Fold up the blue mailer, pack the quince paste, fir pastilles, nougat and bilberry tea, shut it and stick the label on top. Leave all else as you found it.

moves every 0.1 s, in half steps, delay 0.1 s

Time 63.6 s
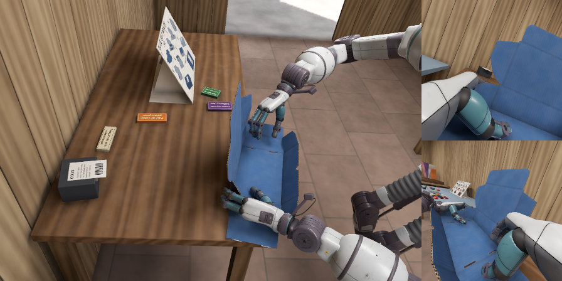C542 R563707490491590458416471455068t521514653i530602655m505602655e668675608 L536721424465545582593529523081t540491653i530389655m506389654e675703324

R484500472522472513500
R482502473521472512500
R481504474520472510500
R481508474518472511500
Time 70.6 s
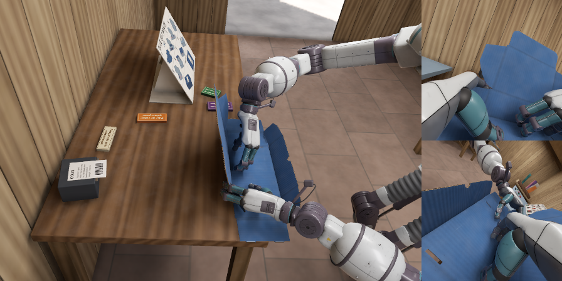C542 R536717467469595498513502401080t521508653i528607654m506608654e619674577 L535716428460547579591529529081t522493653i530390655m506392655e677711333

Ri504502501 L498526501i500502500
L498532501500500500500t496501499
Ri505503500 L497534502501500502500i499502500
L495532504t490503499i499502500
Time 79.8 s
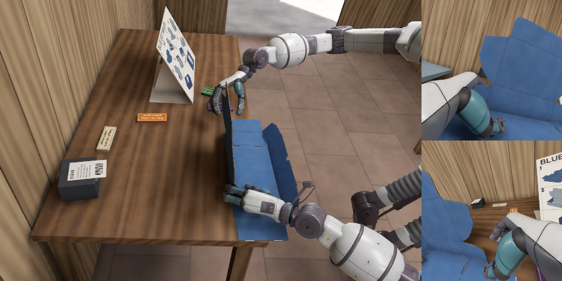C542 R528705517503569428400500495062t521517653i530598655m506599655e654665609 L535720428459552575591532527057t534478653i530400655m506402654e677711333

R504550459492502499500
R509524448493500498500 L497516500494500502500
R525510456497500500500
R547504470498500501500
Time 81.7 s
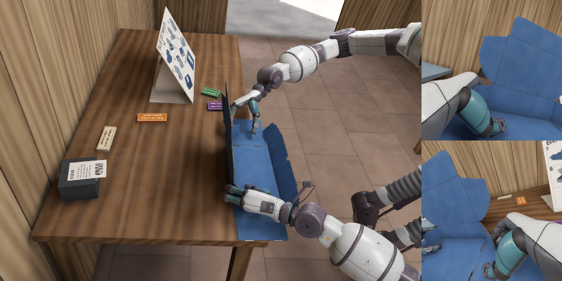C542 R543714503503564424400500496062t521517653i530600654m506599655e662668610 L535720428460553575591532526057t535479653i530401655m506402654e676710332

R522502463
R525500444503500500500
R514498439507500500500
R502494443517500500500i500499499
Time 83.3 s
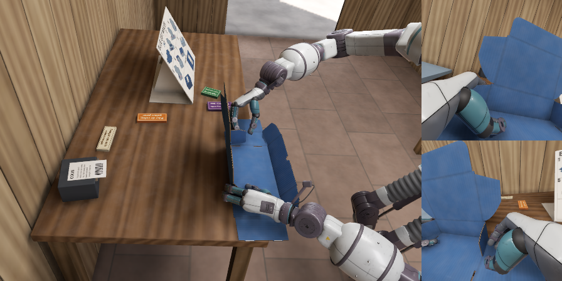C542 R543711502502576435400500496025t522535653i530580655m506580655e659667610 L535720428460553575591532526057t535479653i530400655m506402654e676710332

R546510568495500504500t500504499i500494499m500497499
R564516542496500505500t500501500i500499500m500499500
R574518519499500508500t500502500i500501500
R576518505499500508500
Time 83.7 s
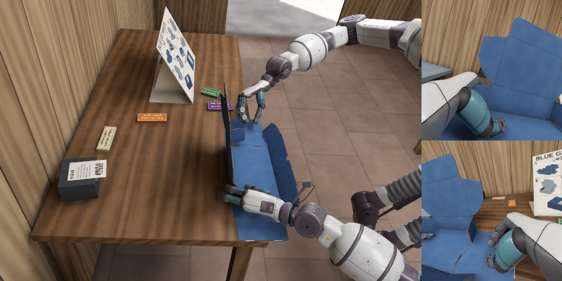C542 R553713518500574433400497497019t522538653i530576654m506578654e673654619 L535720428460553575591532526057t535478653i530400655m506402654e676710332

R578518501499500508500
R571516502500500507500e542452519
R560514500499500506500e531458514
R553514500498500504500e527470510
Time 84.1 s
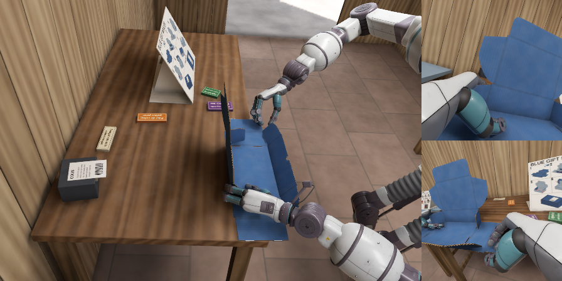C542 R569716519494574433401489497020t522538653i530578655m506578655e684644624 L535720428460553575591532526057t535478653i530400655m506402654e676710332

R549514498500498503500e526476508
R540510500500498503500e522480506
R532508499500500503500e522492503
R530508500500500503500e527498502
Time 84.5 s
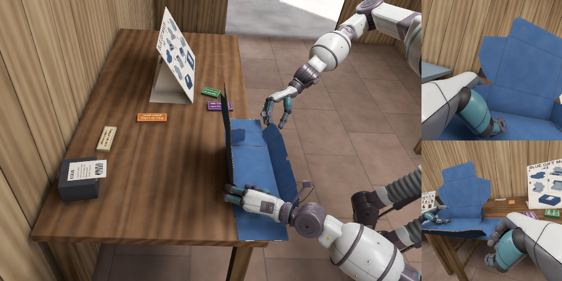C542 R580718519491574433401486497020t522538653i530578655m506578655e689638626 L535720428460553575591532526057t535479653i530400655m506402654e676710332

R528508501500500503500e526500501
R526506495500500503500
R519504478
R513504460
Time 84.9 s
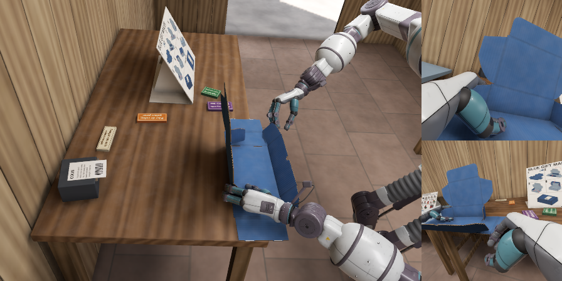C542 R586719519489573433401483497020t522538653i530578655m506578655e695639626 L535720428460553575591532526057t535478653i530400655m506402654e676710332

R504502449
R496498451
R478486467
R461474482
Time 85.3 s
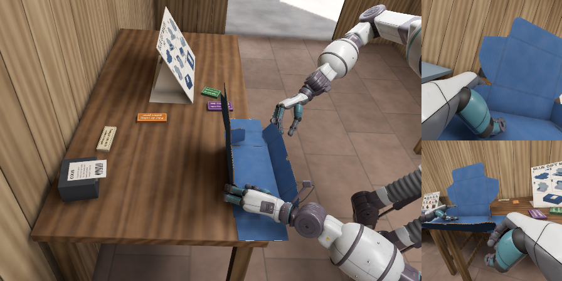C542 R588719509489573433401483497020t522538653i530578655m506578655e695648624 L535720428460553574591532526057t535478653i530400655m506402654e676710332

R453468490
R452470493
R453472488
R457478480
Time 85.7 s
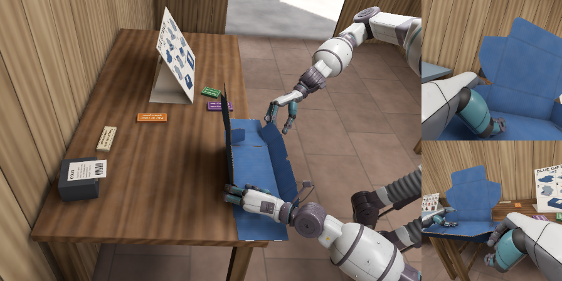C542 R579713506490573433401483497020t522538653i530578655m506578655e688649623 L535720428460553574591532526057t535478653i530400655m506402654e676710332

R466484468500500503500
R477488460
R489494456500500500500
R495498456
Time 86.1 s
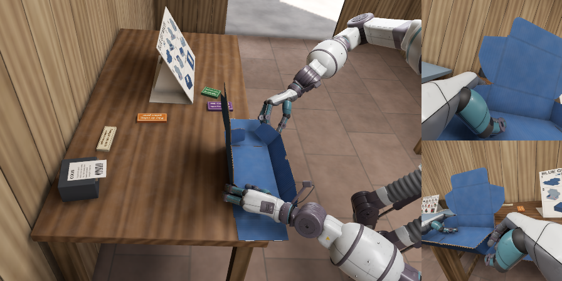C542 R572709500489573433402482497020t522538653i530578655m506578655e682656620 L535720428460553574591532526057t535478653i530400655m506402654e676710332

R496500458
R496502458503500500500
R493502458506500501500i500501500
R490500457508502501500t501500500e470542473
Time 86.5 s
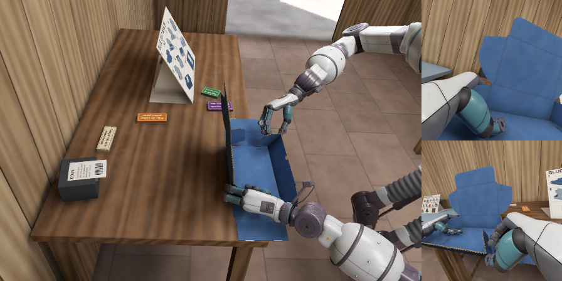C542 R571709491489574433402483497020t521538653i530578655m506578655e678666615 L535720428460553574591532526057t535478653i530400655m506402654e676710332

R486502458512502499500e463540470
R486504461514502495500
R482502463516502491500t501502500
R484502472513502490500t501503500
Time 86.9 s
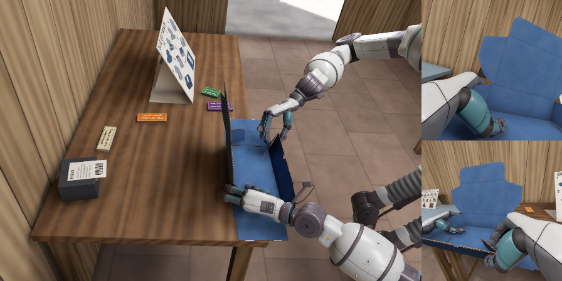C542 R569709483489579439401484497023t521536654i530579655m506578655e671675609 L535720428460553574591532526057t535479653i530400655m506402654e676710332

R490502510500500497500
R497504550489498506500t502505499
R500504577484498509500i500499500
R502504589483498508500
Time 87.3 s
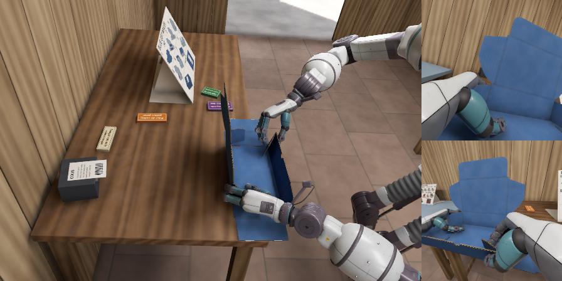C542 R567709484491580441401486497022t522536654i530579655m506578655e670674609 L535720428460553575591532526057t535479652i530401655m506402654e676710332

R502504596487498502500
R501504592490498500500t499501500
R499502556t499499500
Rt499498500
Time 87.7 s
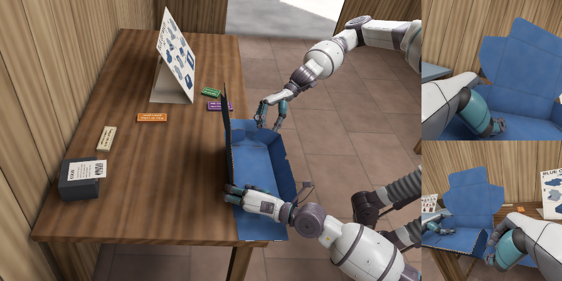C542 R568709503489573433402483497018t522540653i530578655m506578655e680655620 L535720428460553575591532526057t535478653i530401655m506402654e676710332

hold
hold
hold
R500502503500502500500i500501500m500501500e500492503
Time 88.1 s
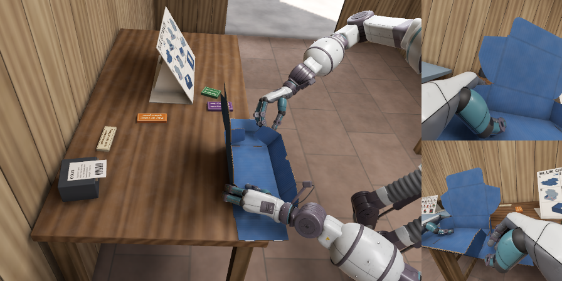C542 R568709506489573432402483497020t522538653i530578655m506578655e681653621 L535720428460553575591532526057t535478653i530401655m506402654e676710332

R503506520495508496500t500496500i500504500m500504500e512480509
R507506540488514494500t500493500i500507500m500507500
R510508547485516496500t500490500i500510500m500510500
R510508547485516496500t500489500i500511500m500511500
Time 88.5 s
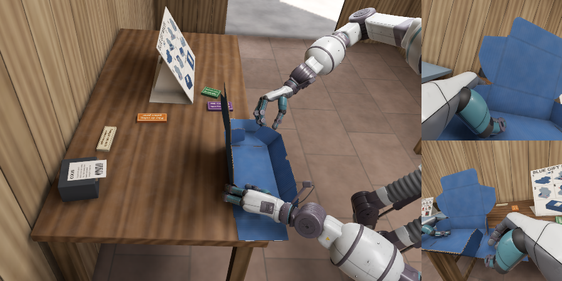C542 R569710510487570430401485503027t522535653i530582655m506582655e684649623 L535720428460553575591532526057t535478653i530401655m506402654e676710332

R508510544486516495500t500488500i500511500m500511500 L498516501
R506510541488516494500t500488500i500511500m500511500
R507510540486514495500t500488500i500511500m500511500
R508508544486516495500t500489500i500511500m500511500
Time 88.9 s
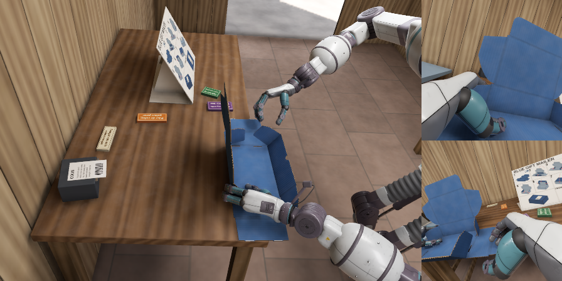C542 R571711519480563425402489516055t521521653i530595655m506596655e694649623 L535720428460553575591532526056t535478652i530400655m506402654e676710332

R509508546485516494500t500489500i500511500m500511500
R509510546485516494500t500489500i500511500m500511500
R509528546486518495500i500507500
R511550544485518496500
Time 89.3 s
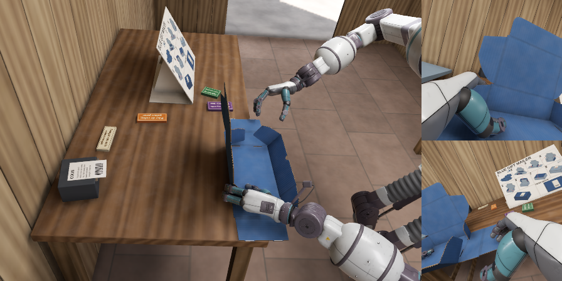C542 R573712529474555421404495528083t521507653i530610655m506610655e705650623 L535720428460553575591532526056t535478652i530400655m506402654e676710332

R506568528489512496500
R502578503
R498560474500502500500
R498530454
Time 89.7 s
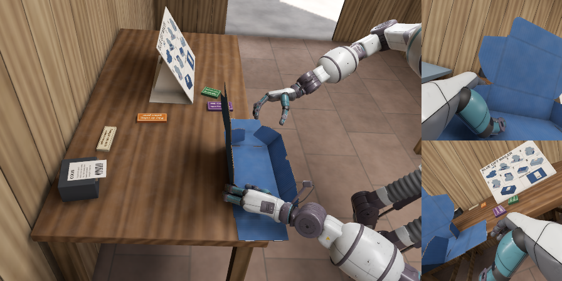C542 R575725535468550419407500537090t521503653i530613655m506613655e712662618 L535720428460553574591533526056t535478652i530400655m506402654e676710332

R497502450502498499500
R496486455502494499500
R494466475504486499500
R494446495506478498500
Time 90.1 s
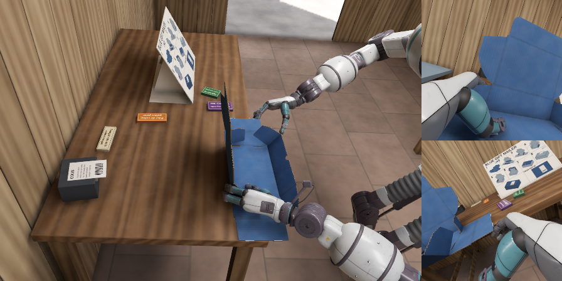C542 R575727525469550419406500535090t521503653i530613655m506613655e711670614 L535720428460553574591532526056t535478652i530400655m506402654e676710332

R494448505506480498500
R494466505506486498500e452416529
R496476498503488498500e463442518
R496476498502490499500e464444515
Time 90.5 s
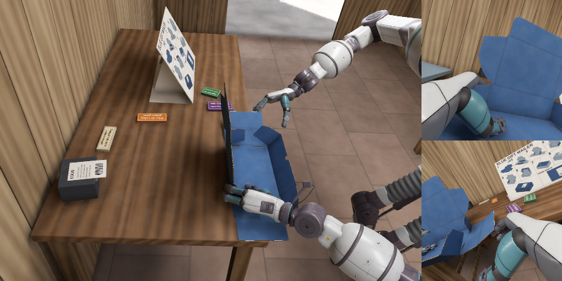C542 R574718524481554418403500523090t521503653i530613655m506613655e699650623 L535720428460553575591532526057t535478652i530400655m506402654e676710332

R495478496503490500500e465444514
R495478496503490500500e466444511
R495472496504492499500e473450508
R494456485511494502500
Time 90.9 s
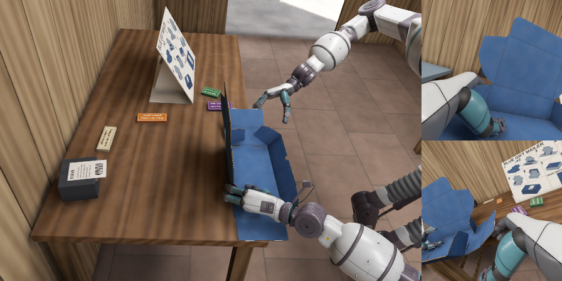C542 R574713524487556418401500516090t521503653i530613655m506613655e691639626 L535720428460553574591532526056t535478652i530400655m506402654e676710332

R494446465519496506500
R493446450524500509500
R491450444525506514500i501501499
R489458438526508515500
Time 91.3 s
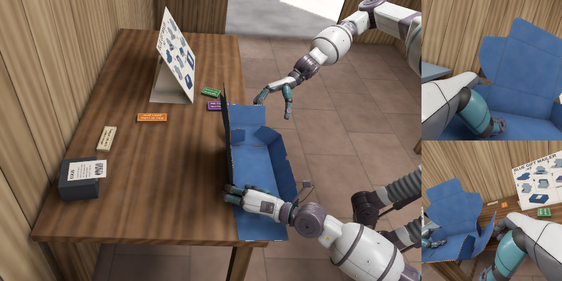C542 R573702518486565425401494513090t521503653i529613655m506613655e691639626 L535720428460553575591532526056t535478652i530400654m506402654e676710332

R490464433528508517500e484614465
R489472428526506518500e470620453
R492484429526506521500e467624442
R497496440522506526500i500501501
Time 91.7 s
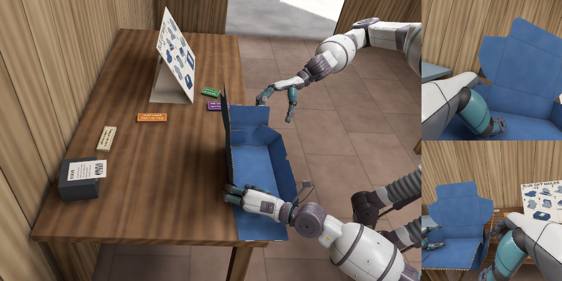C542 R571695505474576441403480516091t521502653i530613654m506613655e688662618 L535720428460553574591532526057t535478652i530400654m506402654e676710332

R501502452520506530500i500500501
R504508462517506532500
R505512466515506534500
R500518470512510533500
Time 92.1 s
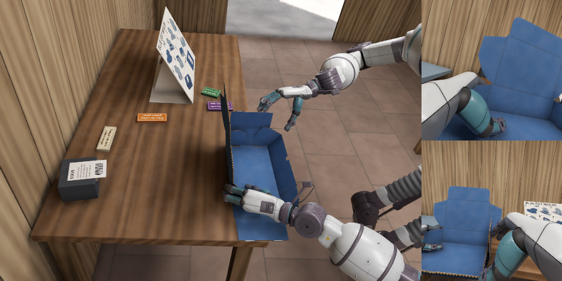C542 R570694495455577454411458516091t521503653i530614655m506614655e688685606 L535720428460553575591532526057t535478652i530400654m506402654e676710332

R492518473510514530500e546592421
R484518479508514524500e530576427
R474516482508510517500i500499500
R458516484507504510500
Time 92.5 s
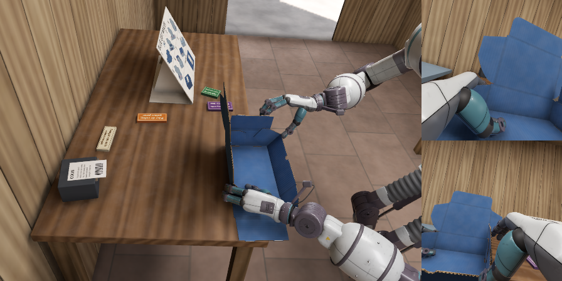C542 R569696490436568465424438519091t522502653i530614655m506614655e696703591 L535720428460553574591533526056t535478652i530400654m506402654e676710332

R455506486507496502500
R465504486509488498500t500502500
R475504484512482496500
R483504478515478494500i501500500
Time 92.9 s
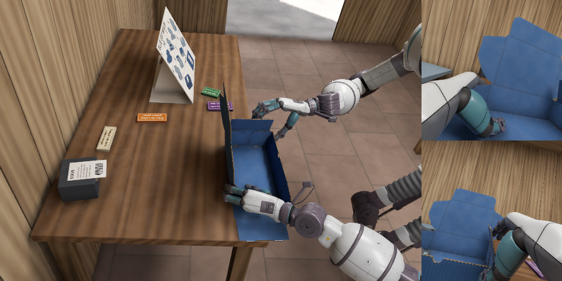C542 R561697487434568468426435514092t521501653i529613655m506614655e689706587 L535720428459553574591533526056t535478652i530400654m506402654e676711332

R486506475519476488500t501503501
R488506474522480483500i502500500e412440536
R485508474525486476500t502505501e405452516
R485514474527494472500e404474489
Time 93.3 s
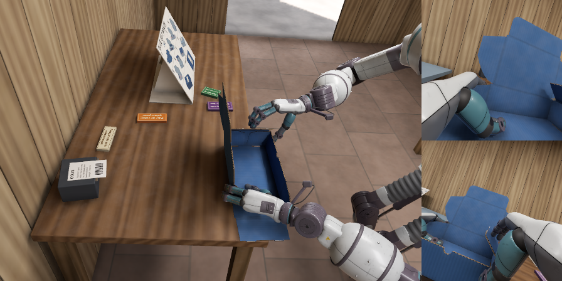C542 R559698483444577469420440494093t520500653i530613655m506614655e674695595 L535720428459553574591533526056t534477652i530400654m506402654e676711333

R486516475527502472500t502504501i500498500m500499500e407492470
R488518477528504471500t501507501i499495501m500498500e410502457
R487520480526504471500e416504448
R487524482520506467500i500497500e423502450
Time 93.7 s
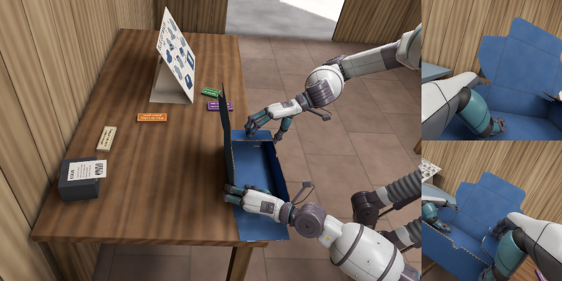C542 R557701478461591486410459484090t521502653i530611655m506613655e655693590 L535720428459553574591533526056t534477652i530400654m506402654e676711333

R488526484514506465500m500499500
R486530488508508461500t501506500i500499500m500498500
R486530495506508465500
R492518499504506479500t501503500
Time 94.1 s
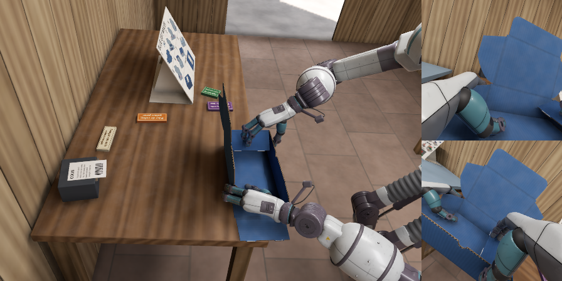C542 R556706476484599497403483485086t521504654i530608655m506612654e640693579 L535720428459553574591533526056t534477652i530400654m506402654e676711333

R497508500501502492500t501501500i500501499
R498506501t501500500m500500501
Ri500502500
Ri500502500
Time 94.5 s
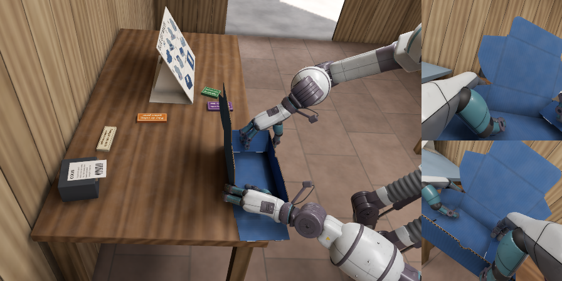C542 R555708475492600499401492486085t521504653i530608654m506611654e637693577 L535720428459553574591533526056t534477652i530400654m506402654e676711333

Rt500501500
Rm500501500
R499506508500492497500
R500508517500476497500t500501500
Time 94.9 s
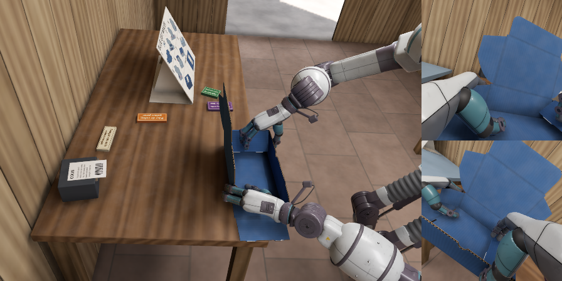C542 R555708475492600499401492487088t521503653i530610654m506611655e637693577 L535720428459553574591533526056t534477652i530400654m506402654e676711333

R502508523501466494500i500501500
R505506526501464494500t499500500i500502500m499501500
R504506525501464494500i500503500m499501500
R504506525500464493500t500501500i500501500m499499500
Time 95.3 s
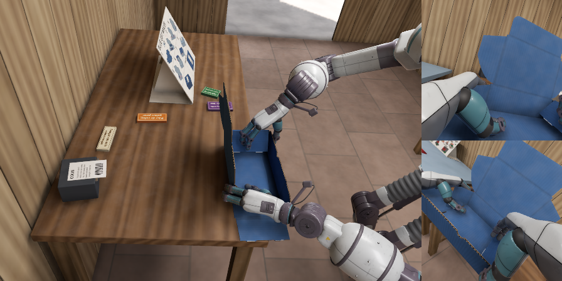C542 R556708479495600500406495465089t522503653i530611654m506614655e640687585 L535720428459553574591533526056t535477652i530400654m506402654e676711333

R501508524500464493500m500498500
R496508525501464494500m500499500e506460535
R493508520499466496500i500498500m500496500
R491508514499470496500t500508501i500495501m500498500
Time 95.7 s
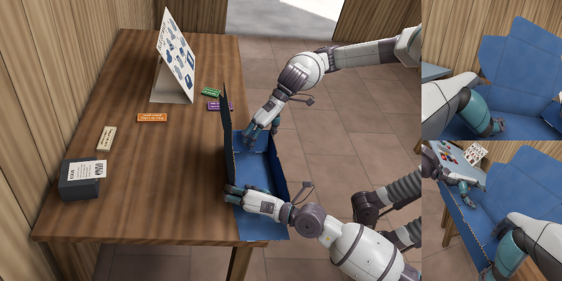C542 R557709484498600500420498441090t522503653i530612654m506615655e642679593 L535720428459553574591533526056t534477652i530400654m506402654e676711333

R492508509500478497500t500521500i500487500m499493500
R491508504500486497500t500517500i500490500m500495500
R491508502500490497500t500505500i500497500m500497500
R493506500499490498500t500495500i500501500m500498500
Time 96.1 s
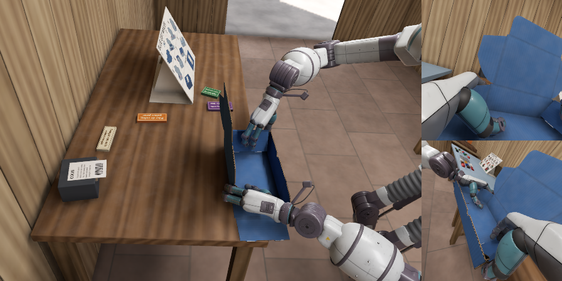C542 R556710486499600500431500427068t521518654i530601655m506612654e641676595 L535720428459553574591533526056t534477652i530400654m506402654e676710333

R492506499500492500500t500501500i500496500
R490506500502492499500t500504499m499498500
R490506500500490497500
R491506502499490498500
